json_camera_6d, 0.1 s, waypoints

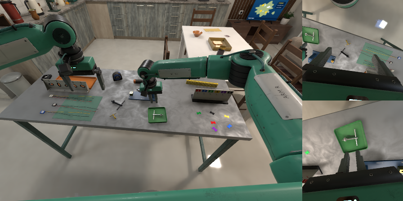R 17 1 726, 17 68 71, -98 5 19, 17. L -255 -54 510, 0 67 74, -100 4 -4, 110. Camera 658, 0 -67 -74
{"right": {"position": [0.017, 0.001, 0.726], "rotation": [-0.095, 0.733, -0.673, -0.980, 0.048, 0.191], "gripper": 0.017}, "left": {"position": [-0.255, -0.054, 0.510], "rotation": [0.056, 0.738, -0.672, -0.998, 0.041, -0.038], "gripper": 0.110}}

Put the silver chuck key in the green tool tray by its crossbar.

{"done": true}
